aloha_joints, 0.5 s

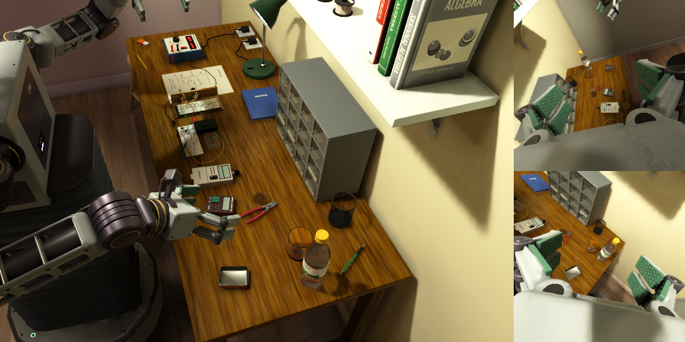R joints 66 112 -51 122 -59 46 -25, 509 -434 432, 72 38 -58, 52 -85 11, 112. L joints 69 52 -23 110 -63 86 -18, 484 160 569, 18 -83 -53, -98 -19 -3, 112. Torso joints 308. Camera 452 -966 1128, 18 66 -73, 97 -24 2
[1.202, 0.914, -0.398, 1.917, -1.107, 1.501, -0.320, 1.00, 1.149, 1.950, -0.882, 2.136, -1.037, 0.801, -0.429, 1.00, 0.308]

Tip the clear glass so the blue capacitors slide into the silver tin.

[1.203, 0.914, -0.397, 1.917, -1.106, 1.502, -0.319, 1.00, 0.887, 1.780, -0.759, 2.199, -1.720, 0.679, 0.310, 1.00, 0.307]
